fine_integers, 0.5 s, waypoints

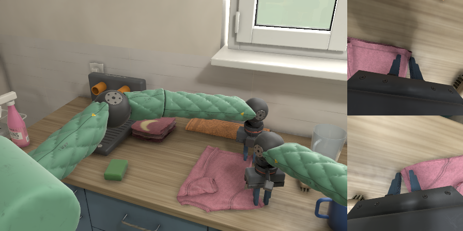R 704 -294 14, 1 0 -100, -47 88 0, 22. L 920 -212 15, 0 0 -100, 0 -100 0, 23. Camera -114 -372 744, 80 37 -47, 41 -91 -2
70360,-29381,1407,-7636,30410,44,2241,91983,-21164,1454,31411,-1,34,2342

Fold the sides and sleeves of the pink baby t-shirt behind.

70123,-28944,1133,-7643,30503,-29,884,92032,-20753,1367,31388,81,-4,941
